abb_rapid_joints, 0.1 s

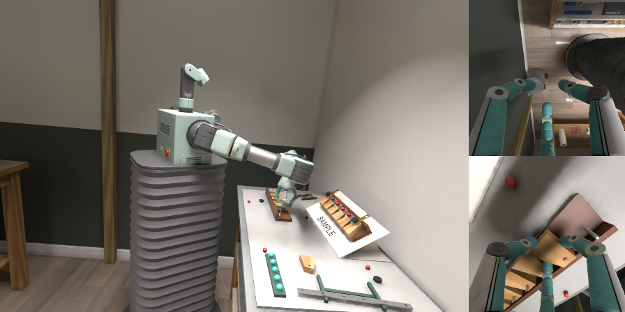R joints 72 41 -83 101 -139 107 45, 494 -212 58, 1 -1 -100, -94 33 -1, 41, tips 0 -26 145, 26 16 146, -25 16 146. L joints 103 79 -97 126 -122 114 -80, 354 385 198, 0 0 -100, 0 -100 0, 44, tips 0 30 147, 25 -15 146, -26 -15 147. Torso joints 434. Base. Camera -385 -1098 547, 52 83 -21, 86 -51 9
T_ROB_R: MoveAbsJ [72.4,41.1,-82.9,101.3,-138.9,107.0,44.8], vmax, fine, tool0;
T_ROB_R: g_MoveTo 40.9;
T_ROB_R: Set_thumb [0.0,-26.1,145.5];
T_ROB_R: Set_index [25.5,15.9,146.3];
T_ROB_R: Set_middle [-24.6,15.7,146.5];
T_ROB_L: MoveAbsJ [103.0,78.5,-97.0,126.0,-122.2,113.8,-80.0], vmax, fine, tool0;
T_ROB_L: g_MoveTo 43.6;
T_ROB_L: Set_thumb [0.0,30.0,146.7];
T_ROB_L: Set_index [25.4,-15.1,146.1];
T_ROB_L: Set_middle [-25.9,-14.9,146.5];
Set_torso [433.7];
Set_base [0.0,0.0,0.0];

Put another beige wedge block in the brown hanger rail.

T_ROB_R: MoveAbsJ [71.5,41.1,-83.0,101.1,-139.2,106.2,45.1], vmax, fine, tool0;
T_ROB_R: g_MoveTo 26.0;
T_ROB_R: Set_thumb [0.0,-16.1,141.5];
T_ROB_R: Set_index [2.2,7.0,136.4];
T_ROB_R: Set_middle [0.3,7.6,135.5];
T_ROB_L: g_MoveTo 43.9;
T_ROB_L: Set_thumb [0.0,29.8,146.0];
T_ROB_L: Set_index [25.7,-15.3,146.1];
T_ROB_L: Set_middle [-26.1,-14.8,146.4];
Set_base [0.0,-0.1,0.0];
